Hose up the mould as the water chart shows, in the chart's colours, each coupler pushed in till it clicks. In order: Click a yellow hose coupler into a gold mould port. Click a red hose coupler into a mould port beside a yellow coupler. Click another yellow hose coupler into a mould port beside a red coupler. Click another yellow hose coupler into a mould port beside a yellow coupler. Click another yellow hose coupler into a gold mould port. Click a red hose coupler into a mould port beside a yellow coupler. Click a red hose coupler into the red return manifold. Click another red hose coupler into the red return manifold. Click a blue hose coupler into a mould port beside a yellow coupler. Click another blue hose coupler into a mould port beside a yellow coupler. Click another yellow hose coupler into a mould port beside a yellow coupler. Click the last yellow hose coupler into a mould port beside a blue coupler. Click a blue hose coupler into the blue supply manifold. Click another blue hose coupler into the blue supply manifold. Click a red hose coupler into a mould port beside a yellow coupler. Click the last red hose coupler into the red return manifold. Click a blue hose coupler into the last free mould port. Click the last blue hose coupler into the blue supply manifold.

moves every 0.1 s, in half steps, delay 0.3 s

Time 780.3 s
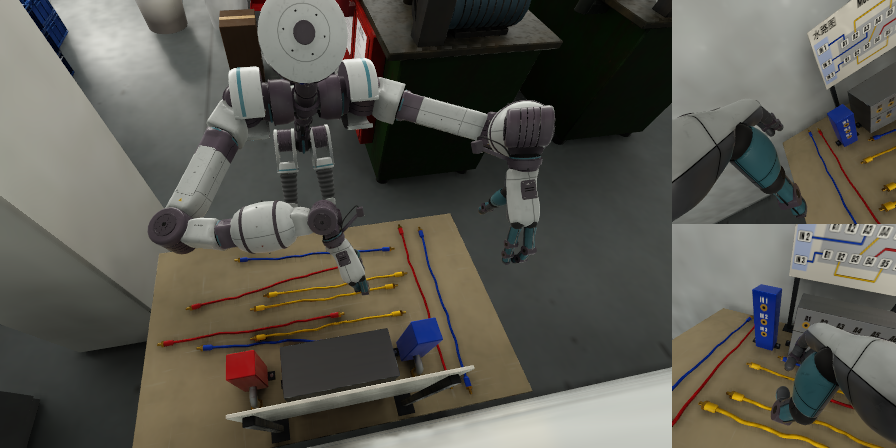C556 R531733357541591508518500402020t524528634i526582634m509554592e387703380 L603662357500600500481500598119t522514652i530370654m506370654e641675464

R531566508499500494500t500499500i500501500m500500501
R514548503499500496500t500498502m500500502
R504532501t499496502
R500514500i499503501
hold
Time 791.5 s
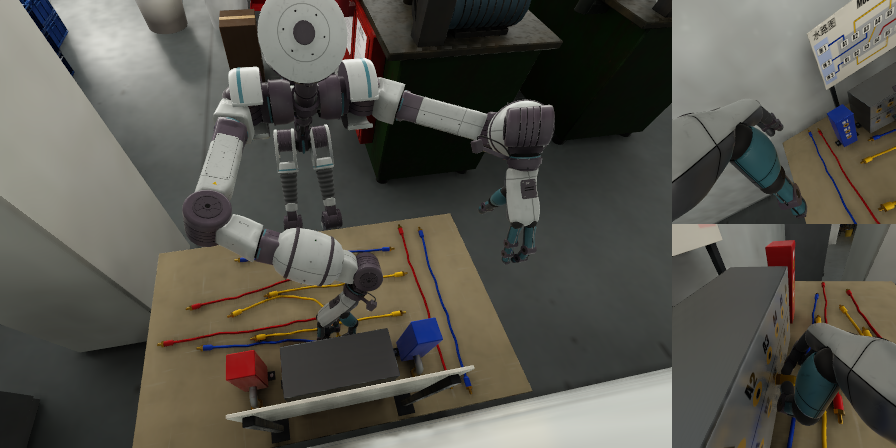C556 R509749312520584449402517491002t520540633i528568637m509556579e422672370 L603662358500600500481500598119t522514652i530370654m506370654e641675464

R500500500500500500500
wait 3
Rt503514494i502486492
Rt500502499i500497499
Rt500499500i499500500
Ri499500500
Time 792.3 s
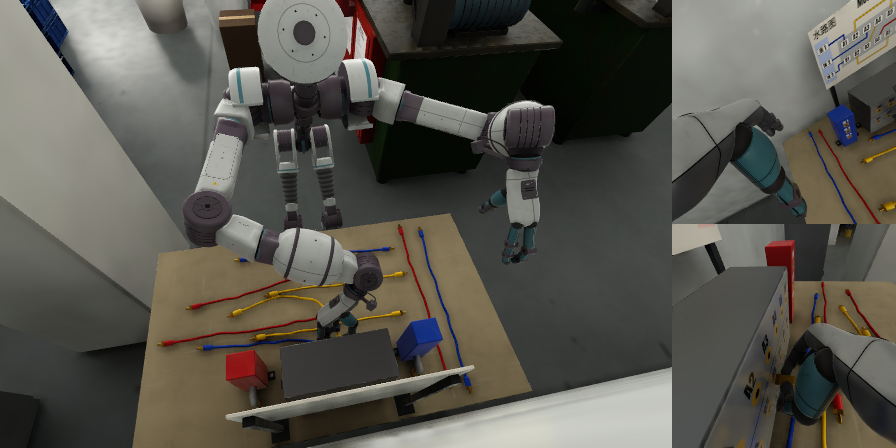C556 R509749312519584449402517491002t521539633i528568637m509556579e422672370 L603662357500600500481500598119t522514652i530370654m506370654e641675464

Rt501500500i500501500
Rt500499499i500501499
Rt500496499i499504499
Rt502492501i498510498m500499506
Rt503491501i498514498m500500507
Rt503494500m500500507
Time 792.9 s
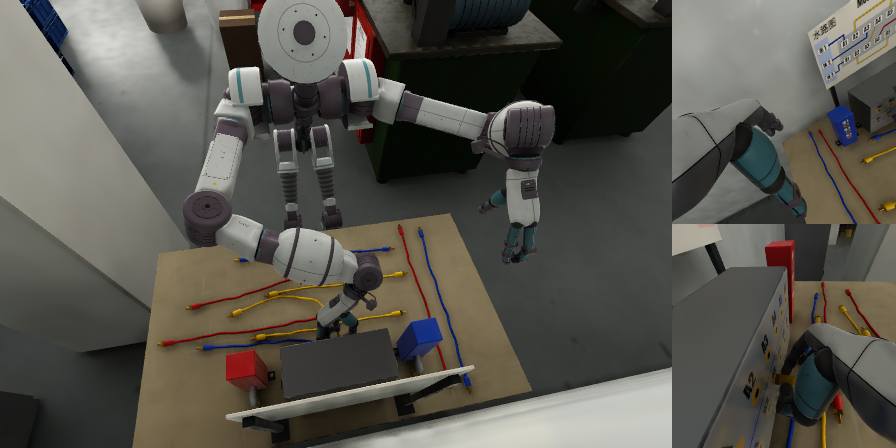C556 R509749312519584449402517491006t520537633i528570637m509556579e422672370 L603662357500600500481500598119t522514652i530370654m506370654e641675464

Rt502499499i499505499m500500507
Rt501502499m500499506
Rt501503500i500499500m500499505
Rt500503500
Rt500503500
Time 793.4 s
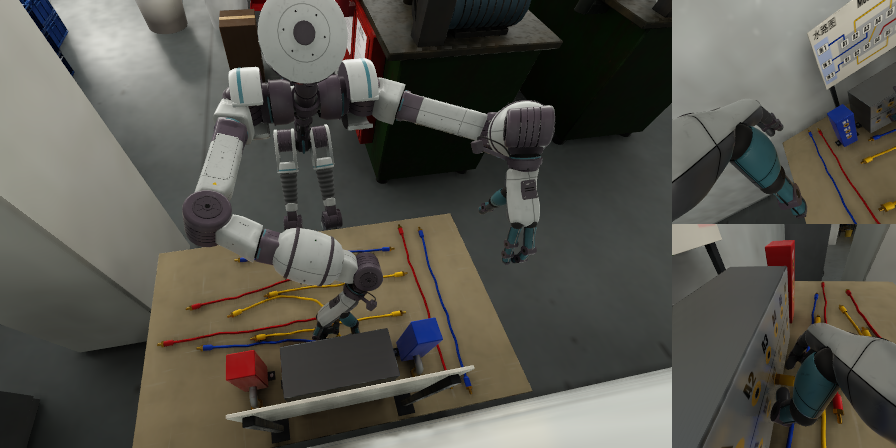C556 R509749312519584449402517491022t524528633i525584635m509555589e422672370 L603662357500600500481500598119t522514652i530370654m506370654e641675464

hold
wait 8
R500498502
R499494506
R498486512
R494474523
